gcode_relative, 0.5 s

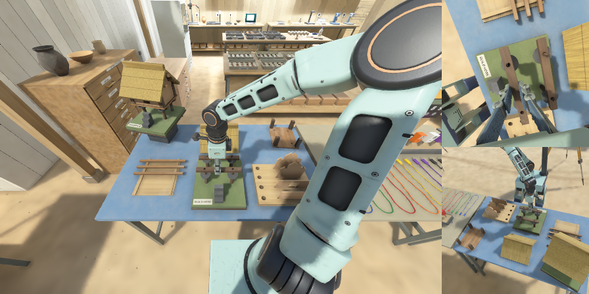R 373 148 122, 0 0 -100, 100 0 0, 19. Base. Head 0 47. Camera 0 135 653, 69 0 -73, 0 -100 0

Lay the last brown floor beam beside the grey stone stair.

G91 G1 X-0.2 Y-0.2 Z-24.3 A0.0 B0.0 C0.0 S0.0
